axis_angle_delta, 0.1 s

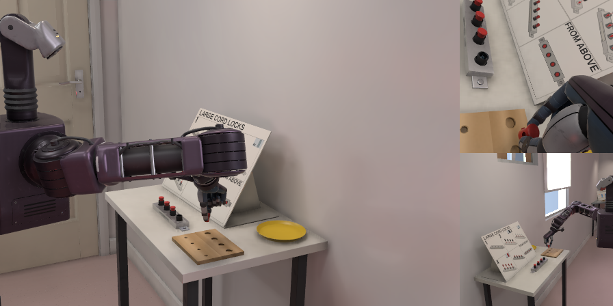R 473 -88 74, 0 0 -100, 82 58 0, 4, tips 13 26 104, 13 48 105, 6 37 58, -9 34 52, -18 33 47. Base. Camera -300 -1129 583, 61 75 -25, 78 -63 2

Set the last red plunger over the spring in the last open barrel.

position: 0.1 5.8 -0.1; rotation: 0.14 0.03 0.99 0.3; gripper: 0.0; thumb: 0.1 0.4 -0.1; index: 0.1 -0.5 -0.2; middle: 0.0 0.0 0.0; ring: 0.0 0.0 0.0; little: 0.0 0.0 0.0
base: 0.0 0.0 0.0
